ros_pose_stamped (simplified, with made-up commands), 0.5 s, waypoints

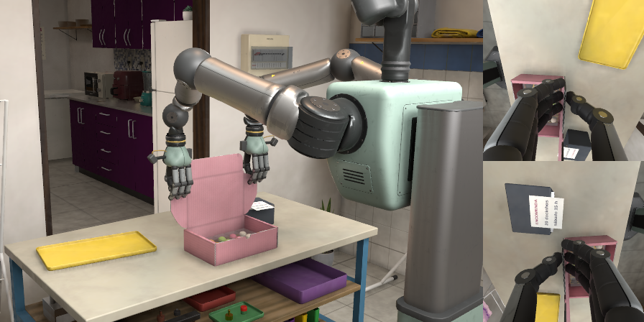R 654 -96 1044, 1 0 -100, -100 0 -1, 0, tips 0 -9 146, 23 6 147, 0 8 147, -23 8 147. L 656 211 1042, 0 0 -100, 100 -2 0, 1, tips 0 11 146, 23 -6 147, 0 -7 148, -23 -7 147. Base. Camera -703 1094 1484, 75 -63 -21, -64 -77 1
right_pose: {position: {x: 0.6539, y: -0.0962, z: 1.0439}, orientation: {x: -0.706, y: 0.708, z: -0.006, w: 0.004}}
right_gripper: {position: 0.0000}
right_thumb: {thumb_x: 0.0000, thumb_y: -0.0092, thumb_z: 0.1458}
right_index: {index_x: 0.0230, index_y: 0.0060, index_z: 0.1466}
right_middle: {middle_x: 0.0000, middle_y: 0.0084, middle_z: 0.1474}
right_ring: {ring_x: -0.0230, ring_y: 0.0082, ring_z: 0.1474}
left_pose: {position: {x: 0.6556, y: 0.2107, z: 1.0419}, orientation: {x: -0.716, y: -0.698, z: -0.001, w: 0.002}}
left_gripper: {position: 0.0005}
left_thumb: {thumb_x: 0.0000, thumb_y: 0.0108, thumb_z: 0.1457}
left_index: {index_x: 0.0230, index_y: -0.0064, index_z: 0.1473}
left_middle: {middle_x: 0.0000, middle_y: -0.0074, middle_z: 0.1476}
left_ring: {ring_x: -0.0230, ring_y: -0.0072, ring_z: 0.1467}
base: {forward: 0.0000, left: 0.0000, turn_left: 0.000}

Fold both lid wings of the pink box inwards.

right_pose: {position: {x: 0.6546, y: -0.0963, z: 1.0431}, orientation: {x: -0.703, y: 0.711, z: -0.005, w: 0.004}}
right_thumb: {thumb_x: 0.0000, thumb_y: -0.0012, thumb_z: 0.1408}
right_index: {index_x: 0.0230, index_y: 0.0047, index_z: 0.1445}
right_middle: {middle_x: 0.0000, middle_y: 0.0029, middle_z: 0.1446}
right_ring: {ring_x: -0.0230, ring_y: 0.0042, ring_z: 0.1444}
left_pose: {position: {x: 0.6553, y: 0.2107, z: 1.0412}, orientation: {x: -0.711, y: -0.703, z: 0.000, w: 0.002}}
left_gripper: {position: 0.0000}
left_thumb: {thumb_x: 0.0000, thumb_y: 0.0001, thumb_z: 0.1407}
left_index: {index_x: 0.0230, index_y: -0.0024, index_z: 0.1447}
left_middle: {middle_x: 0.0000, middle_y: -0.0019, middle_z: 0.1450}
left_ring: {ring_x: -0.0230, ring_y: -0.0047, ring_z: 0.1447}
base: {forward: 0.0000, left: 0.0001, turn_left: 0.000}
